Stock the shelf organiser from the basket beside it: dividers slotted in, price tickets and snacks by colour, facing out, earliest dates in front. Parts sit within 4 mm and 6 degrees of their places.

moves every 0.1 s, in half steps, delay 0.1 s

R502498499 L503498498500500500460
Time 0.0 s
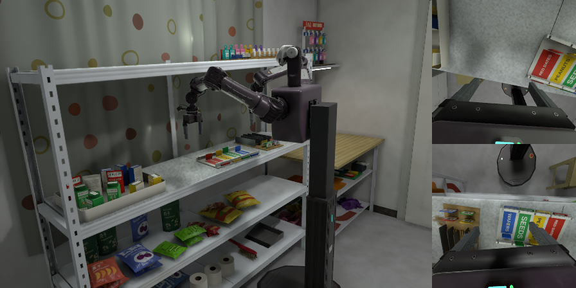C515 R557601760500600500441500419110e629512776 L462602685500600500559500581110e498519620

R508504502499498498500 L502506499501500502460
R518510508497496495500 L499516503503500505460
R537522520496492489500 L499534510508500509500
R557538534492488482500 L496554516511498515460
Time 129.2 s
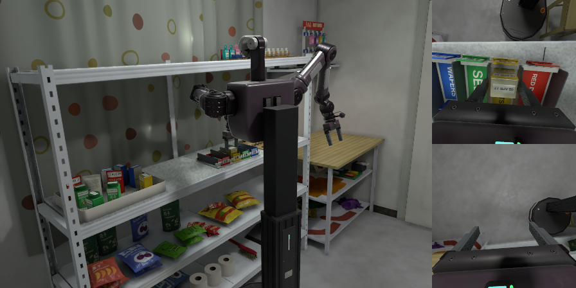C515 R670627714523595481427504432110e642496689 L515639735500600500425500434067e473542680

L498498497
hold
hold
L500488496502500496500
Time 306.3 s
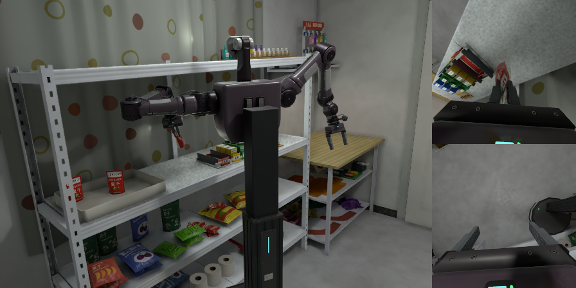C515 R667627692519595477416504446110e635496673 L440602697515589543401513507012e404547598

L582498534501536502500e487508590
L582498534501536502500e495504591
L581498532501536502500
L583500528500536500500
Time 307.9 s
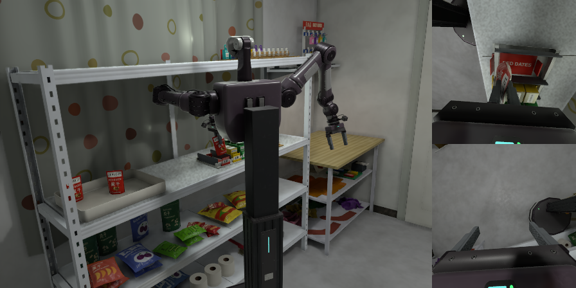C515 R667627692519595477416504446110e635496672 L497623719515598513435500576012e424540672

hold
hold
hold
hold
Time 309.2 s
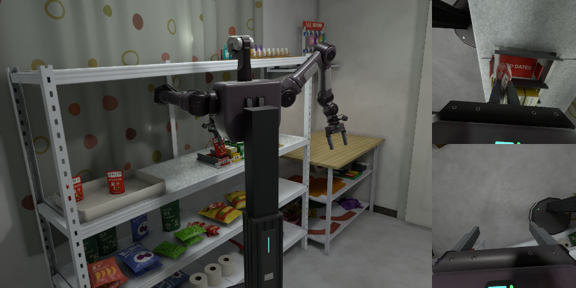C515 R667627692519595477416504446110e635496672 L496624719514598512433501574012e425540673

L501524497492492507500e527500523
L502540499490496510500e537504532
L503544501488500511500e549500537
L503540501490500510500e552494535
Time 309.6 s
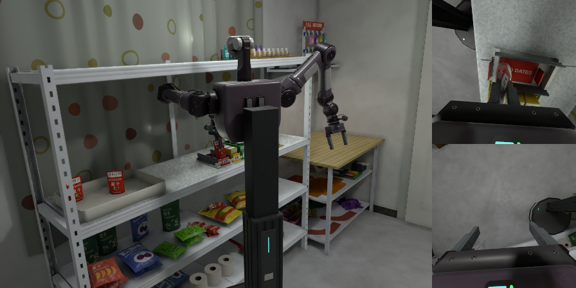C515 R667627692519595477416504446110e635496672 L497629719508599507428501570012e431539677

L503528501493500508500e540496525
L501520497497500506500
L497516495498500504500
L497514495
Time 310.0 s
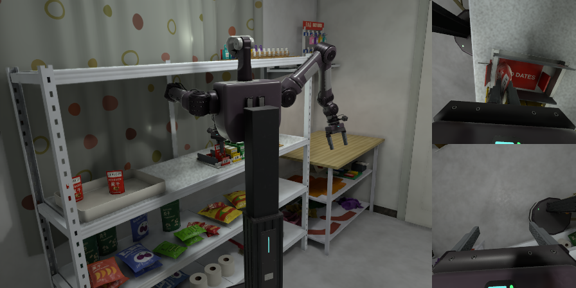C515 R667627692519595477416503446110e635496672 L497636720501600501428500570012e439539682

hold
L499500498
hold
hold
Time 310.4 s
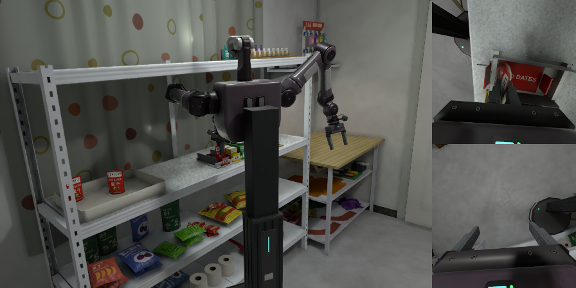C515 R667627692519595477416504446110e635496672 L497639720501600500428501570012e439540683

L499498498500500500520
hold
hold
hold
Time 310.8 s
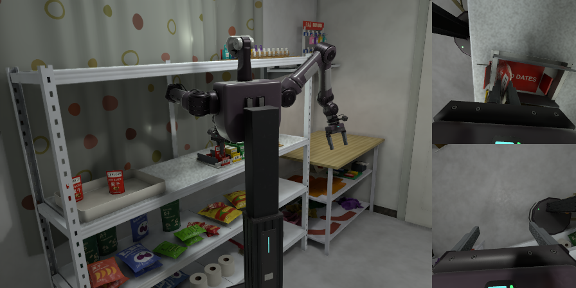C515 R667627692519595477416504446110e635496672 L497638720501600500428501570012e440540683

hold
hold
hold
hold
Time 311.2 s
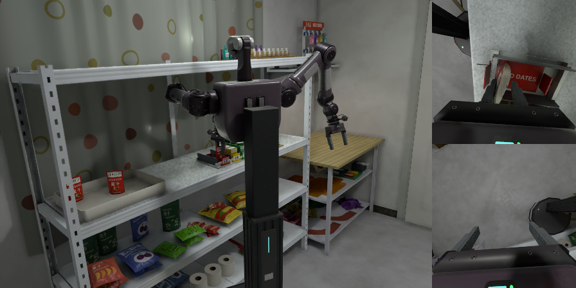C515 R667627692519595477416504446110e635496672 L497638720501600500428501570032e440540683

L498488497502500499500
L498476497506500494500
L498458497511500487500
L498444497517500481500
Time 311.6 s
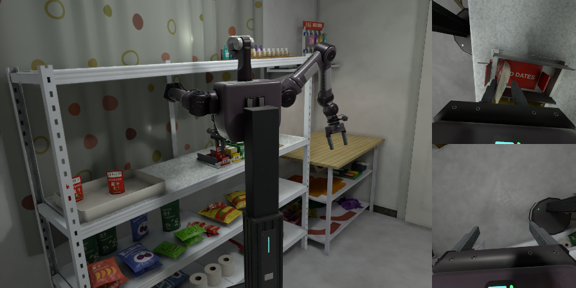C515 R667627692519595477416504446110e635496672 L497635720504600503429501570032e437539682

L498436497519500477500
L495434496519498477500
L480434498517494477500
L462438499515488478500
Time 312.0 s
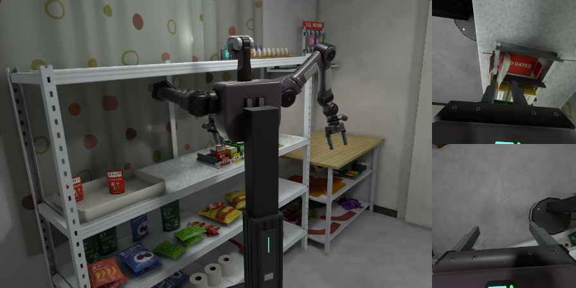C515 R667627692519595477416504446110e635496672 L496621720520596517428503569032e424535670

L435458498506478483500
L411480498496470489500
L401494497493466492500
L400500495494464497500e473502442
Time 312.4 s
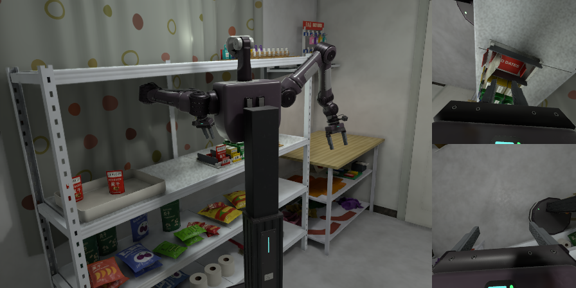C515 R667627692519595477416504446110e635496672 L481613720527593524417510555032e411536653

L402500494494464501500e480496449
L405498492498464504500
L407500487498462504500
L408500484498462504500
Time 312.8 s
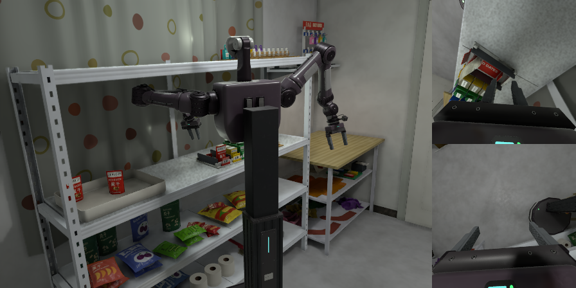C515 R667627692519595477416504446110e635496672 L459613719519594528405511529032e405537640

L408500484498464501500
L409500483498464501500
L412500479497462502500
L415498477497464502500
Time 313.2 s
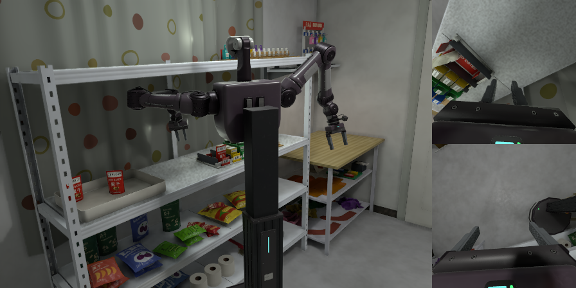C515 R667627692519595477416504446110e635496672 L439613716510595530401510500032e403539628

L418498473498464501500
L419498471498464501500e498500460
L420500470498464501500
L422500469500462500500
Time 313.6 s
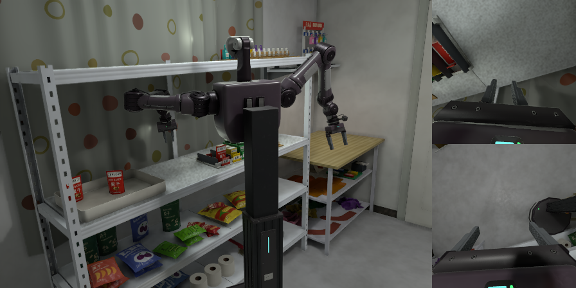C515 R667627692519595477416504446110e635496672 L420613710501595530404510472032e402540619

L424500465500462500500
L425498462500464500500
L428500459498464501500
L428500459500462500500
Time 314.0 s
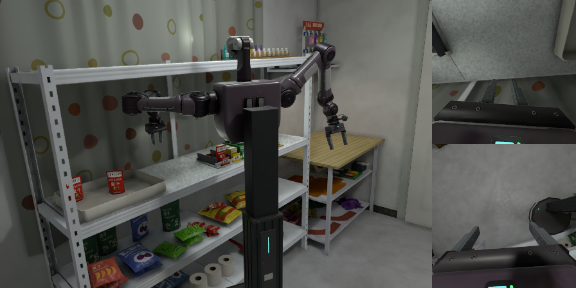C515 R667627692519595477416504446110e635496672 L403613703493595529416510446032e402543610

L431498457501462502500
L434498453501464502500
L434500450501464502500
L435500447501464502500
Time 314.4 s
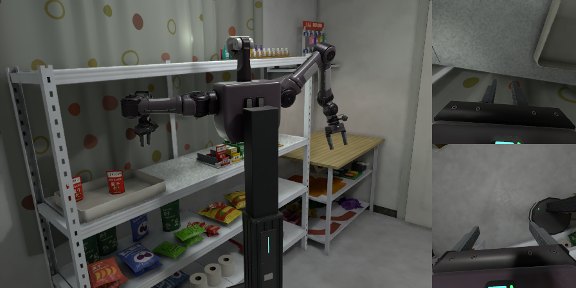C515 R667627692519595477416504446110e635496672 L388613693484595526435510425032e403545603

L437498446503464501500
L439498445504462502500
L441498442502462503500
L442498439502464503500
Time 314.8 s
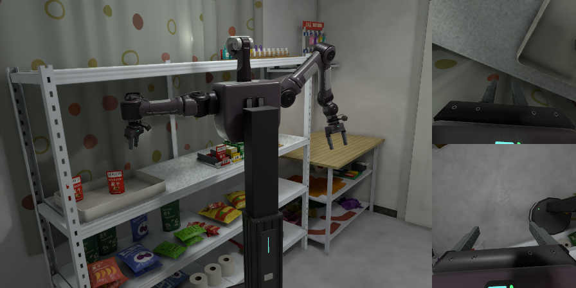C515 R667627692519595477416504446110e635497672 L374613681476595522459511409032e405547595

L445498437504464502500
L447498436504464502500
L448498433505464504500
L448498430505464504500e517516469
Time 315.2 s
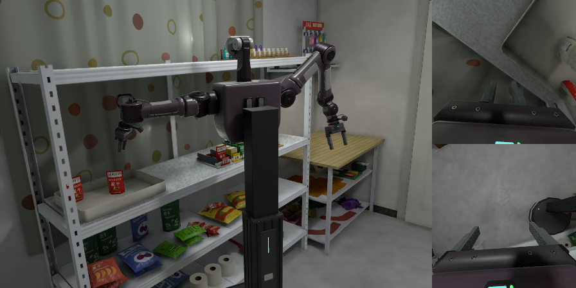C515 R667627692519595477416504446110e635497672 L361613667469594517486513402032e408549588

L451498427505464504500e515516470
L453498426505464504500
L455500422505464504500e517500469
L457498421506464506500e517488469
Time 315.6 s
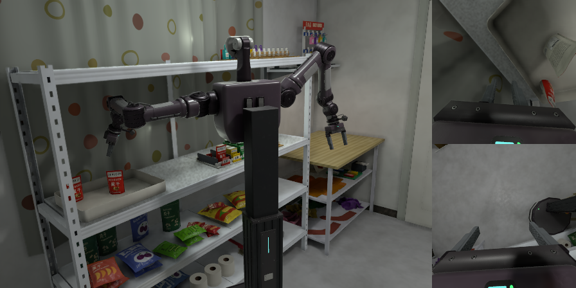C515 R667627692519595477416504446110e635496673 L350613651462592511513517402032e411552581

L456498419506464506500e517484469
L456496419507464508500
L456496419505464509500
L458496418505464509500
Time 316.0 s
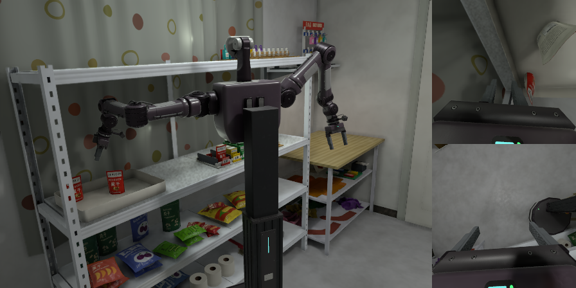C515 R667627692519595477416504446110e635497673 L339613633456590504539523411032e415550574

L457496417507464508500
L457498417507464508500
L457500417505466509500e509508488
L459504420504466507500
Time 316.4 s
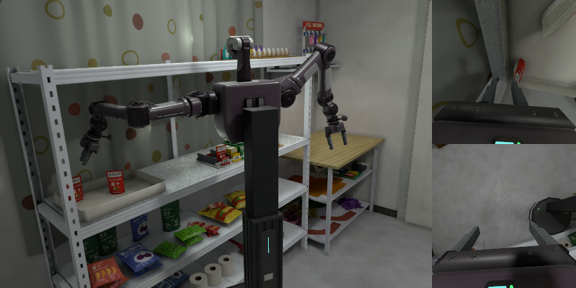C515 R667627692519595477416504446110e635497673 L329612615451587495560530426032e418549570

L467520434499470498500
L476538449494478490500
L485536474494488490500
L495524491493496492500
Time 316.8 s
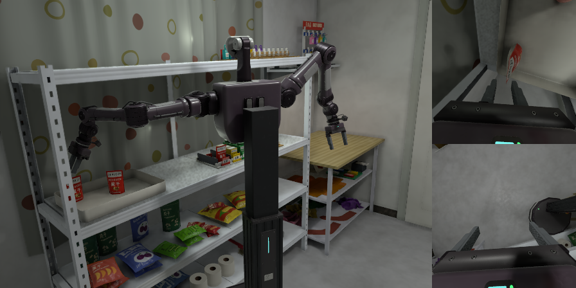C515 R667627692519595477416504446110e635497673 L322618602456588484575526439032e416550574

L503510498
L505500497499500498500
hold
hold
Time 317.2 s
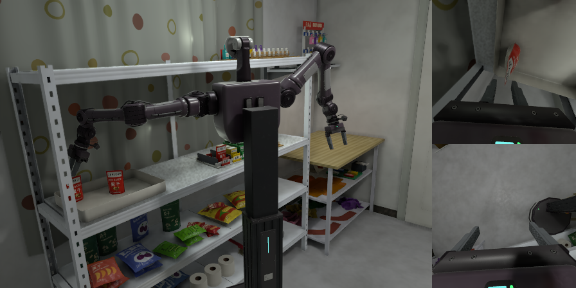C515 R667627692519595477416504446110e635497673 L322621602459589482576523439032e413549577

hold
hold
hold
hold
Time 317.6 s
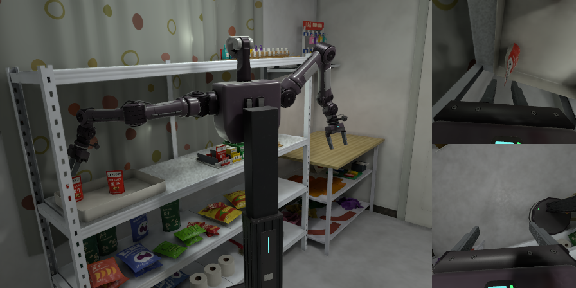C515 R667627692519595477416504446110e635497673 L322621602459589482576523439032e413549577

L504498500
L506498499
hold
hold
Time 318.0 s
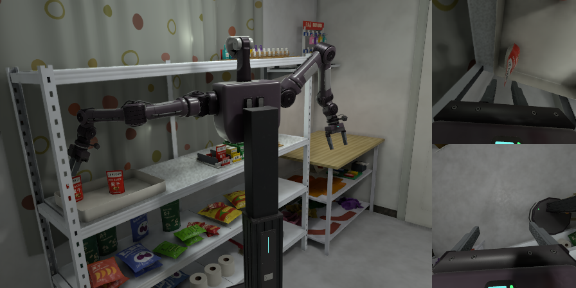C515 R667627692519595477416504446110e635497673 L322621602459589482576523439032e414549577

hold
L502502499498500497500
L503510501497502490500
L503530501495502484500
L503550501494502478500
